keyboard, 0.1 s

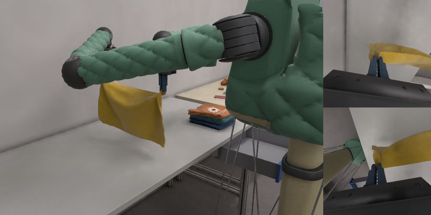R 8 336 1309, 1 100 0, -77 1 64, 4. L -288 336 1555, 0 100 0, 77 0 -64, 4. Base. Camera 1473, 0 31 95, 100 0 0

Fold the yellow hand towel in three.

R> x1 L> x1
